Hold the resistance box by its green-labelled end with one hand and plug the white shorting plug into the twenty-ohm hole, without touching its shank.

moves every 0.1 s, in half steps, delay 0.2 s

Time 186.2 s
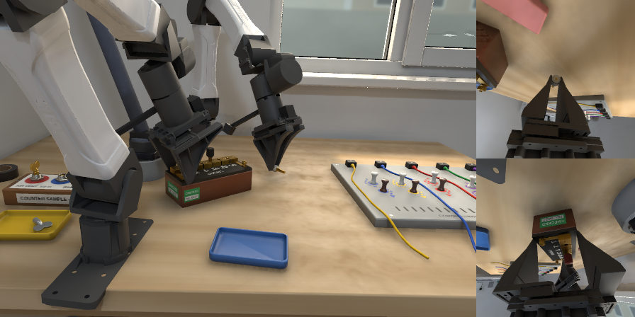C518 R478557398534592519444504583073 L525559432526591466566509575014

L403442493507444618500
L395452492513442625500
L399444485516438623500
L410434474515436619500
L420428467517434613500
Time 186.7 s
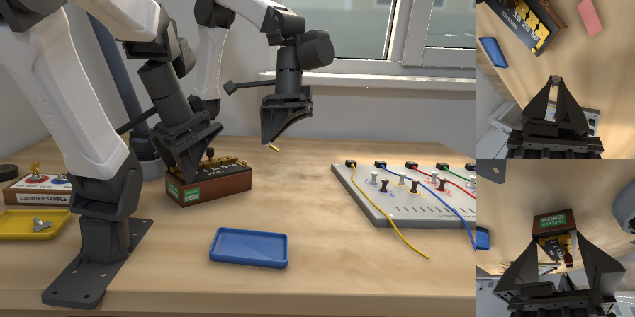C518 R478557398534592519444504583073 L516547427485593466527537589014

L430430464519432612500
L436436464524432611500
L440442465529432609500
L441444461530438605500
L438446458529446596500
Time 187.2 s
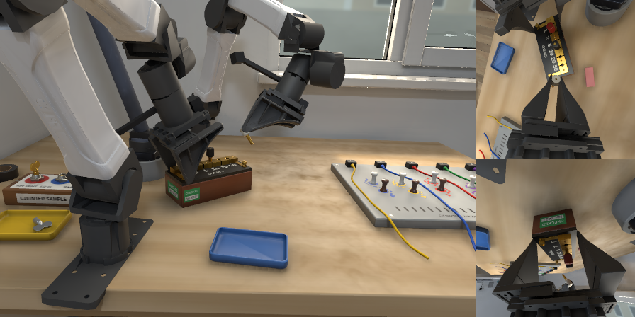C518 R478557398534592519444504583073 L504538423447576462474528592014

L444452460521456581500
L453460463511464563500
L465496472509474543500
L479530482508484528500
L489532488503490516500
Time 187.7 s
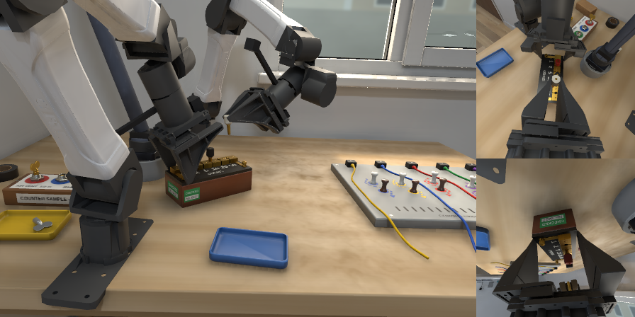C518 R478557398534592519444504583073 L495533418429554455446499584014

L494524492501494509500
hold
hold
hold
hold
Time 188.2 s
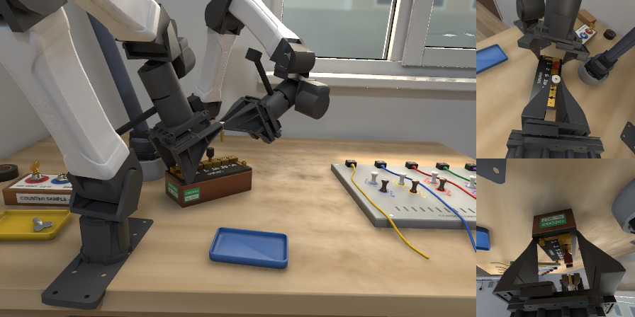C518 R478557398534592519444504583073 L494536417429552453443495582014

hold
L494526500499502502500
L491544503499506497500
L490556505501506498500
L490560505
L491556501504504499500
L492548499504500501500
